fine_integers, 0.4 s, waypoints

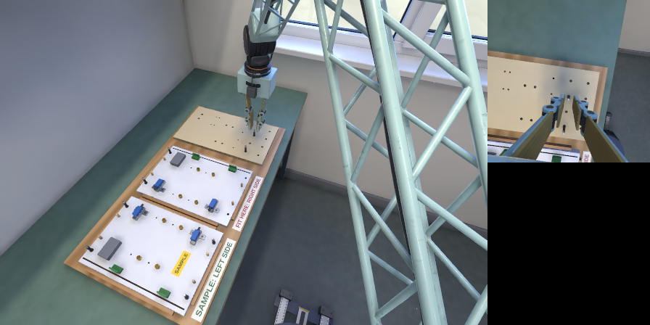R 751 473 96, 0 0 -100, 0 -100 0, 22. Camera 51 239 750, 59 24 -78, 38 -93 0
75108,47344,9605,-31398,-33,3,2208

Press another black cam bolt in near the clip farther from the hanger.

75109,47353,7941,-31418,-31,-38,2211
